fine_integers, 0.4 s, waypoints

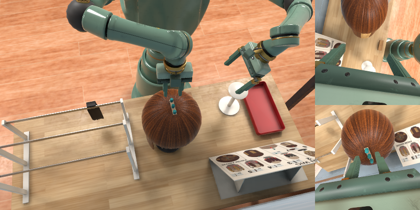R 525 -86 429, 20 -4 -98, 15 99 -1, 40. L 515 138 443, 0 -50 -87, -100 0 0, 110. Base. Camera 925 -229 1205, -42 9 -90, 21 98 0
52541,-8572,42904,2127,29323,-347,3960,51546,13755,44261,19300,-19325,5155,11000,0,0,0

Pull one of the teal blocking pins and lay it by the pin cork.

52499,-8672,42913,2129,29318,-328,3960,51482,13653,44307,19307,-19334,5156,11000,620,679,-48
